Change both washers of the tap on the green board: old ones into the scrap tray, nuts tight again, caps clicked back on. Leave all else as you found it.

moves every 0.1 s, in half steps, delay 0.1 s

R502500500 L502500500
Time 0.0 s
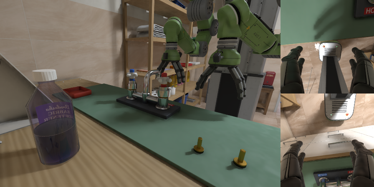C518 R537535430500600500567500426126t518426647i518574647m482574647r482426647e591497480 L573535373500600500432500574126t518574647i518426647m482426647r482574647e642495398

R502494500 L502494502
R500478502e500480500 L502478502e500480500
R500462502e500464500 L500462502e500464500
R502454502e500456500 L502454502e500456500
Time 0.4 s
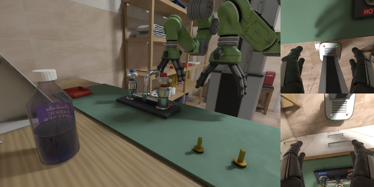C518 R537531430500600500567500426126t518426647i518574647m482574647r482426647e591493479 L573531373500600500433500574126t518574647i518426647m482426647r482574647e642491398

R502454502e500456500 L502454502e500456500
R502460500e500458500 L502460500e500460500
R502472500e500470500 L502474500e500470500
hold
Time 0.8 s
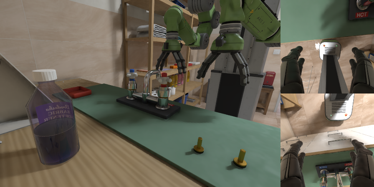C518 R537522430500600500567500426126t518426647i518574647m482574647r482426647e591484479 L573522373500600500432500574126t518574647i518426647m482426647r482574647e642482398

hold
L500498500
hold
hold
R495496491t500504500i500496500m500496500r500504500 L498496498t500495500i500505500m500505500r500495500
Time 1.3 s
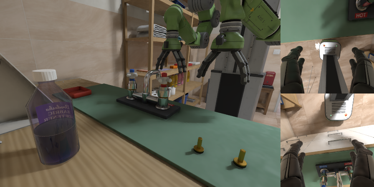C518 R537522430500600500567500426126t518426647i518574647m482574647r482426647e591484480 L573522373500600500433500574126t518574647i518426647m482426647r482574647e642482397

R485490476t500510500i500490500m500490500r500510500e475502477 L493492495t500490500i500510500m500510500r500490500
R468482455t500512500i500489500m500489500r500511500 L485486490t500488500i500512500m500512500r500488500e479498492
R456478437t500510500i500489500m500489500r500511500 L476480485t500490500i500511500m500511500r500489500e470496487
R453474425t500507500i500489500m500489500r500511500 L469474476t500493500i500511500m500511500r500489500
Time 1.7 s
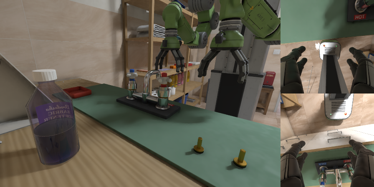C518 R533520425500600500567500426113t518435647i518564647m482564647r482436647e585484475 L571521372500600500433500574113t518564647i518436647m482436647r482564647e640482397

R452470421t500505500i500489500m500489500r500511500 L464470472t500495500i500511500m500511500r500489500
R456466419t500505500i500489500m500489500r500511500 L464464470t500495500i500511500m500511500r500489500e455480479
R464466418t500506500i500489500m500489500r500511500 L466462470t500494500i500511500m500511500r500489500
R472466417t500507500i500489500m500489500r500511500 L470462467t500493500i500511500m500511500r500489500
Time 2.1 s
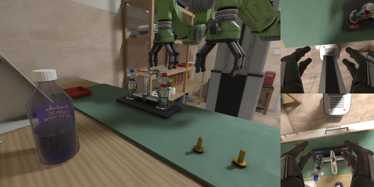C518 R523514407501600501567500426092t518444647i518552647m482552647r482448647e572478460 L563514366500600500433500574091t518556647i518449647m482449647r482551647e631478393

R481466414t500508500i500489500m500489500r500511500 L478466464t500492500i500511500m500511500r500489500
R500472413t500509500i500489500m500489500r500511500 L488474465t500491500i500512500m500512500r500488500
R516478419t500509500i500488500m500488500r500512500e484478448 L494482468t500491500i500512500m500512500r500488500e491494491
R523486443t500509500i500488500m500488500r500512500e495490474 L499490476t500491500i500512500m500512500r500488500e491494489
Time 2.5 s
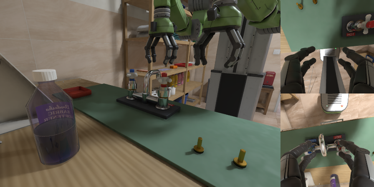C518 R519508386501600501567500426066t518455647i518537647m482537647r482463647e562471442 L557507357500600500433500574066t518545647i518464647m482464647r482536647e623471387

R522492465t500509500i500487500m500487500r500513500 L502494486t500491500i500512500m500512500r500488500
R514498486t500512499i500494499m500494499r500506499 L503496496t500488500i500506500m500506500r500494500
Rt500512499i500495499m500495499r500506499 Lt500488500i500505500m500505500r500495500
Rt500512500 Lt500488500
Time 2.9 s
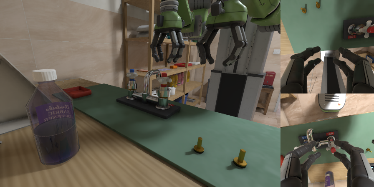C518 R523506379500600501567500426041t518468647i518525647m482525647r482475647e562470440 L557506354500600500433500574041t518532647i518475647m482475647r482525647e622470386

Rt500505499i500488497m500488497r500512497 Lt500494498i500512497m500512497r500488497
Rt500501500i500499500m500499500r500501500 Lt500498500i500501500m500501500r500499500
Rt500502500i500499500m500499500r500501500 Lt500498500i500499500m500499500r500501500
Rt500512497i500489496m500489496r500511496 L504498502
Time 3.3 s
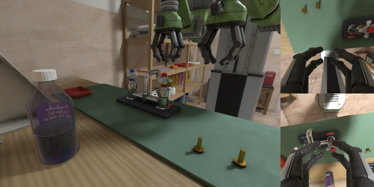C518 R522506379500600500567500426028t518475646i518519645m482519645r482481645e562470440 L557506354500600500433500574027t518524646i518481646m482481646r482519646e622470386

Rt500501500i500502501m500502501r500497501
Rt500499501
hold
R502498502i500504501m500504501
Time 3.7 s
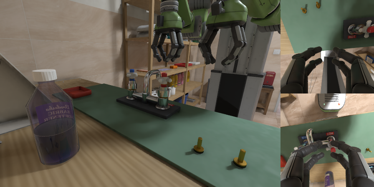C518 R522506379500600500567500426026t518478646i518520646m482520646r482480646e562470440 L557506354500600500433500574028t518522647i518478646m482478646r482522646e622470387

hold
B501497501
B503489504
B507478508
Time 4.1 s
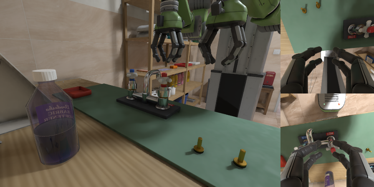C518 R522506379500600500568500426029t518478647i518522647m482522647r482478647e560470441 L557506354500600500432500574028t518522647i518478646m482478646r482522646e621470388

B510466512
B513457515
B515450518
B517446519
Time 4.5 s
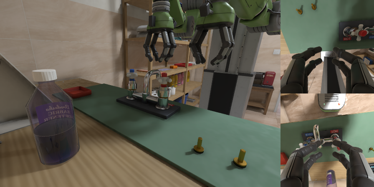C518 R511506383500600500570500429029t518478647i518522647m482522647r482478647e545470447 L547506360500600500430500571028t518522647i518478646m482478646r482522646e607470396

B517444520
B516446520
B515451518
B513457516
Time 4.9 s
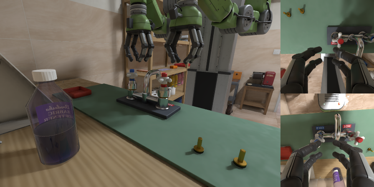C518 R492507389500600500575500433029t518478647i518522647m482522647r482478647e524470454 L530506368500600500425500566028t518522647i518478646m482478646r482522646e590470408

B510466513
B507476509
B504488504
hold
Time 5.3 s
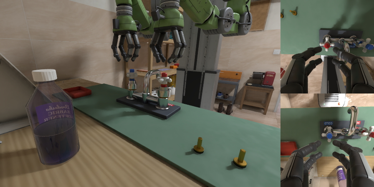C518 R482507392501600500577500436029t518478647i518522647m482522647r482478647e514470457 L520506372500600500423500564028t518522647i518478646m482478646r482522646e581470412

hold
hold
hold
hold
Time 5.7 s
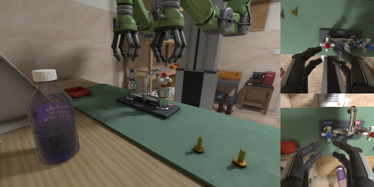C518 R484506391500600500577500436029t518478647i518522647m482522647r482478647e514470457 L522506371500600500423500564028t518522647i518478646m482478646r482522646e581470412

hold
hold
hold
hold
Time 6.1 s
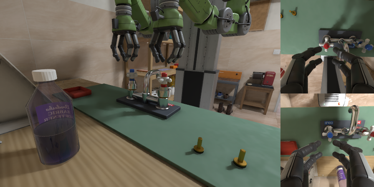C518 R482506391500600500577500436029t518478647i518522647m482522647r482478647e514470457 L520506372500600500423500564028t518522647i518478646m482478646r482522646e581470412

R506498501500498500500 L504498502500498500500
R514498500500486500500 L503502508500486500500
R520502500500472500500e508492501 L501506512500472500500
R522512499500468500500e511496507 L501518512500468500500
